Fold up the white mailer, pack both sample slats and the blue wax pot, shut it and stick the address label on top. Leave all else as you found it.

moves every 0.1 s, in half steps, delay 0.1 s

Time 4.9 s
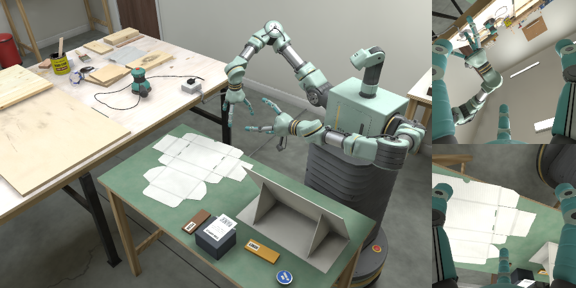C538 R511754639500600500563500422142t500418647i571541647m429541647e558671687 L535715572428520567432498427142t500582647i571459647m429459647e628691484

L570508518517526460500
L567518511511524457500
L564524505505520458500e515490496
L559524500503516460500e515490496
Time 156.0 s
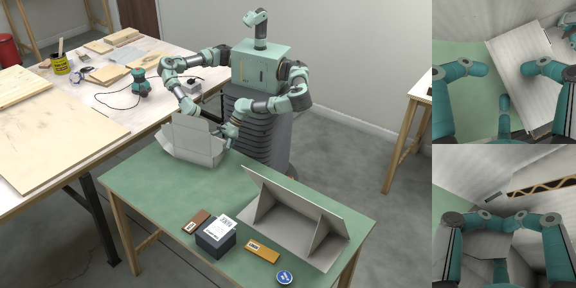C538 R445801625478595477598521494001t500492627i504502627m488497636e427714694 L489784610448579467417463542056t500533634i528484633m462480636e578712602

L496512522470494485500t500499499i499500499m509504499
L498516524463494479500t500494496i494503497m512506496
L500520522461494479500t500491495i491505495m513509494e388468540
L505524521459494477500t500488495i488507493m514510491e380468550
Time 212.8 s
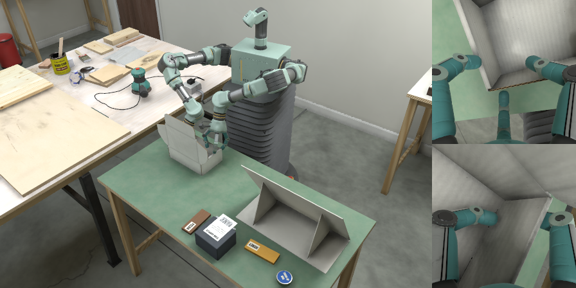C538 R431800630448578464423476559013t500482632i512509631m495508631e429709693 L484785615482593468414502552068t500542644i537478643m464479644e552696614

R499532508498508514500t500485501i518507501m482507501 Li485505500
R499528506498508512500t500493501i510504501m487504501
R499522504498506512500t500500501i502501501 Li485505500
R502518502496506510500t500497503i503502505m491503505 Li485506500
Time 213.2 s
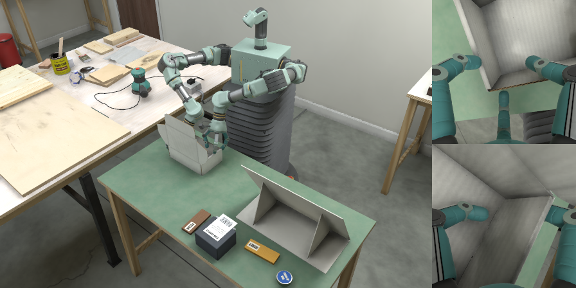C538 R431800630449579466424476560043t500469632i527515632m478515632e429709693 L484785615482593468414502552068t500542644i537478643m464479644e552696614

R503510505495506503500t500494506i503502505m490503507
R507500509494508497500t500494505m490504507
R514484515492508488500t500487510i507505510m483506513
R521466522489506480500t500487509m481507513e475480542
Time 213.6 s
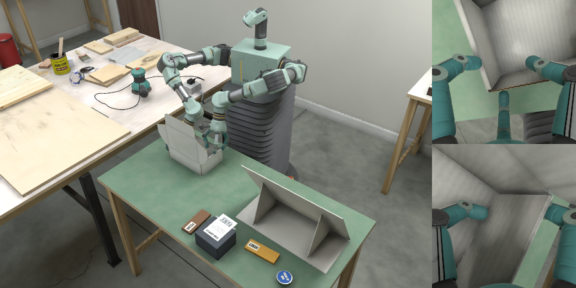C538 R431800630450580467424478561049t500468635i531517636m475517635e428709694 L484785614482593468414502552067t500542644i536478643m464479644e552696614

R524448528486506473500t500492506m476508512e465470563
R525440535485508469500t500501498i499499499m482504505
R523436534486518465500t500500498i505502501m480506502
R519438534490530462500m498501499
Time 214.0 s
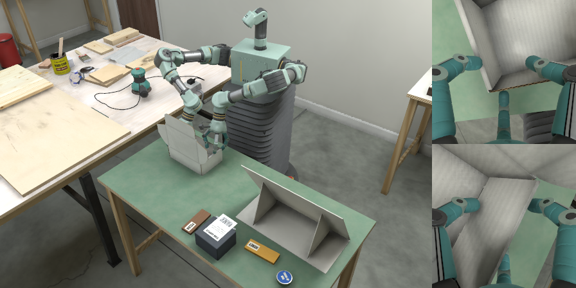C538 R435792634461584463425493565077t500455644i537522645m454525649e423705703 L484785614482593468414502552067t500542644i536479642m464479644e552696614

R515442531493542460500t500498500m505499498
R513448529497548461500t500499501m510497497 Li486506502
R514460527498552465500t500499502m507498498
R516474525501556470500t500497504
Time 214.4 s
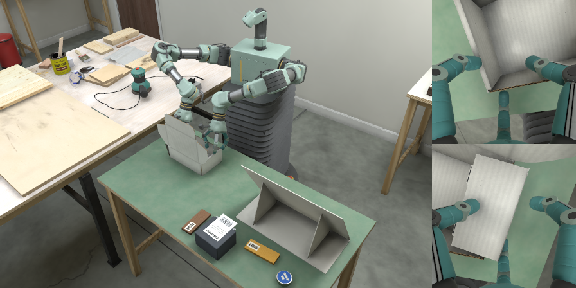C538 R438784640471589464437511577082t500455642i542524646m453526648e419702714 L484785614482593468414502552067t500542644i536478643m464479644e552696614

R517488521504558474500m502499499 Li485507501
R519494519506560477500m501498500 Li485508501
R520496516506560477500
R520494516506562479500
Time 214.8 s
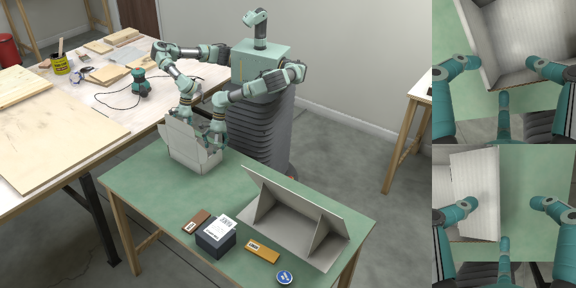C538 R441780645478594474473519594080t500452646i542524646m459525646e418702716 L484785615482593468414502552068t500542644i536478643m464479644e552696614

R520494512506562479500m499498500e507502485
R518494511508562479500m499500500 Li485508500
R519494507508560479500m499501500
R517494507508560479500
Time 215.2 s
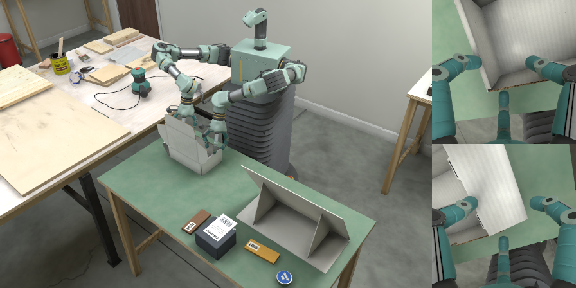C538 R445779648482597484510518598080t500451647i542524646m459523646e419703714 L484785615482593467414502551068t500542644i536478643m464479644e552696614

R515494505508560479500 Li485508500
R514494502506558479500
R510502500505546483500
R506514499504530489500
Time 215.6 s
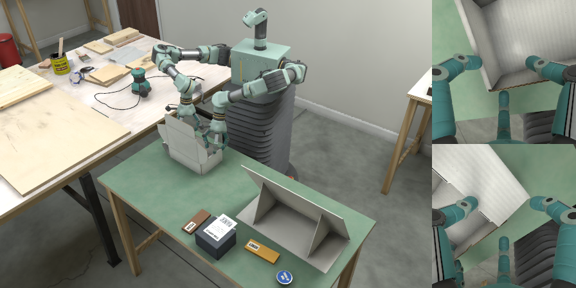C538 R448778649491599493546510588081t500451647i542524646m458524646e419705712 L484785614482593467414502551067t500542644i536479643m464479644e552696614

R502524498503516494500
R500528498500506498500
R500528498
R500528498
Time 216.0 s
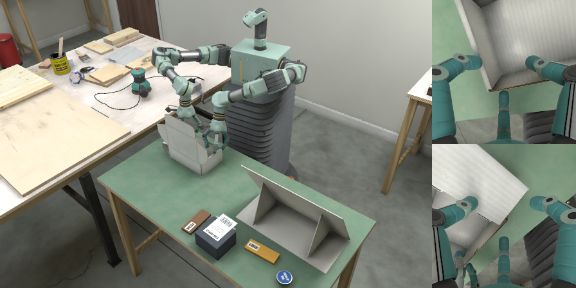C538 R448781649495600496558506581081t500451647i542524646m458524646e418708711 L484785614482593467414502551067t500542644i536479643m464479644e552696614

R500532500
R500538500 Li485508500
R500542502t500498501
R500544502
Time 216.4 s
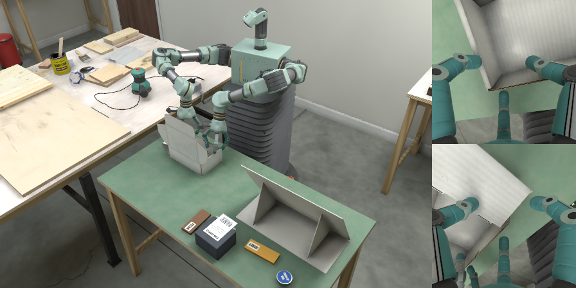C538 R448782648494599492558510581080t500453645i542524646m458524646e418709712 L484785615482593468414502552068t500542644i537479644m464479644e552696614

Rt500497502 Li484508499
Rt500496503
Li483508499
Rt500495504
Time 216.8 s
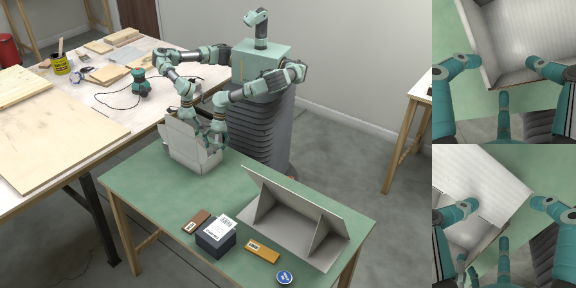C538 R448783648492599489558514580079t500453645i542524646m458524646e417710713 L484785615482593468414502552068t500542644i538479644m464479644e552696614

Li483508499
hold
Rt500494503 Li482508498
Rt500494503
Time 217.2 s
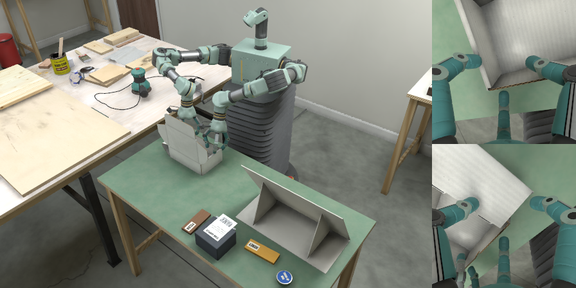C538 R448783648492599488558514580080t500453646i542524646m458524646e417710713 L484785615482593468414502552068t500542644i538479644m464479644e552696614

R500536502 Li481508498
R502526502517500493500t500493503
R505514505
R506504503515502492500 Li481507498
R506492503
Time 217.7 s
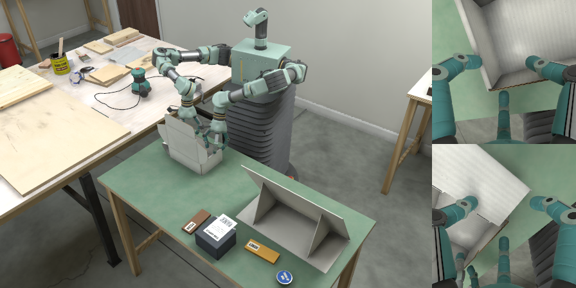C538 R449782649492599490559512580081t500450648i542524646m458524646e417710712 L484785614482593468414502552067t500542644i537479643m464479644e552696614

R506478501
R502468502507492495500t500497500
R493462505502478498500t500501499
R481470507498462500500t500504498
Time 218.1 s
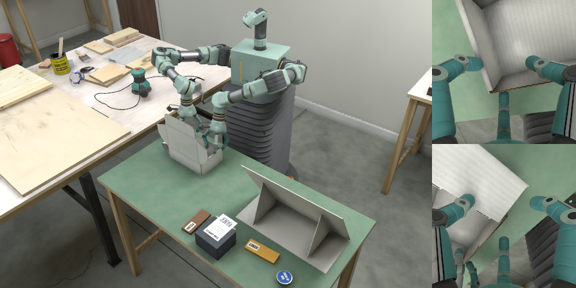C538 R450779649495600494558508581084t500447649i542524646m458524646e418708712 L484785614482593468414502551066t500542644i534479642m464479644e552696614

R472482507496450501500t500504498 Li484507501
R465494504495442503500 Li484507501
R461500501493438503500
R462502498493436503500 Li484508500
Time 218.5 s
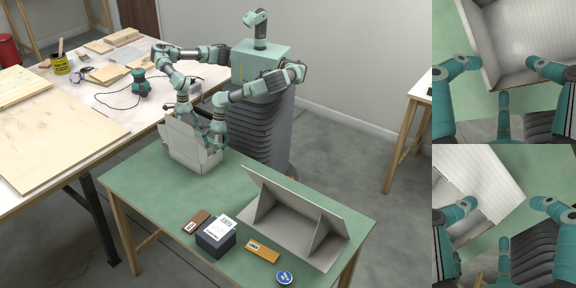C538 R445776650496599491533510594081t500451647i542524646m458524646e417705717 L484785614482593468414502552067t500542644i536479643m464479644e552696614

R460500495493436503500
R463500494491436503500
R462502496487438502500 Li484508500
R464506496484440501500
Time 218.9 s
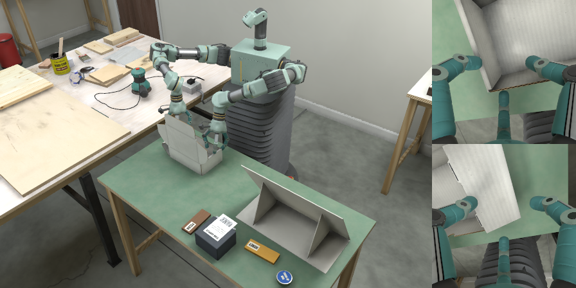C538 R438776649499599485496515599081t500451647i542524646m458524646e414706722 L484785614482593468414502552067t500542644i536479643m464479644e552696614

R466510498480440499500e481524550
R468514499476440498500e484524548
R470514497474442496500e483532550
R472516495472444495500
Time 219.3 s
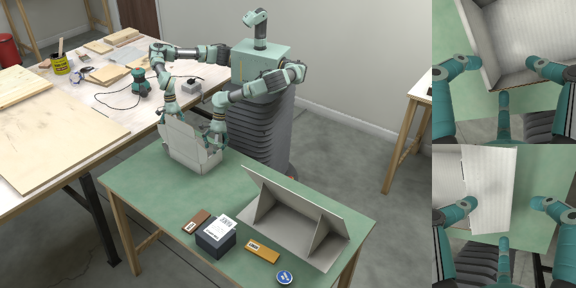C538 R433778649507596475462526589081t500451647i542524646m458524646e412710730 L484785614482593468414502551067t500542644i536479643m464479644e552696614

R473518493469448493500
R477526494466454486500
R478536496459462479500 Li484509501
R484536499463474477500
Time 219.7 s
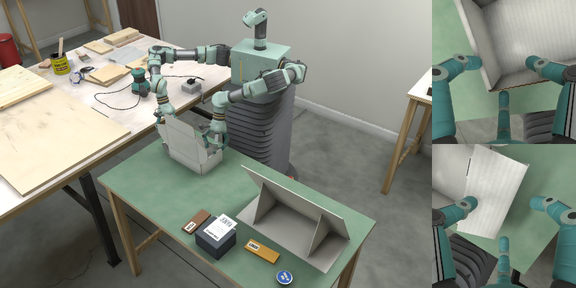C538 R429781648519591464442540571081t500451647i542524646m458524646e409717738 L484785614482593468414502551067t500542644i536479643m464479644e552696614

R490524500474486485500
hold
hold
Li484510500
